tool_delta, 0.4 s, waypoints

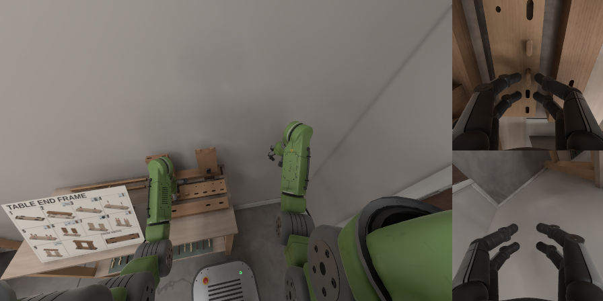R 266 595 473, 6 94 33, -91 -8 40, 29, tips 18 -23 147, 18 22 146, -18 23 146, -18 -23 147. L -275 759 350, -4 100 -1, 17 0 -99, 20, tips 18 18 146, 18 -18 146, -18 -18 146, -18 18 146. Base. Camera 1663, 0 75 66, 100 0 0

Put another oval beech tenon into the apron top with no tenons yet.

R500500500500500500501t501499499i500500500m500500500r500500500 L500500500500500500490t500494500i500504500m500505500r500496500 B500500500
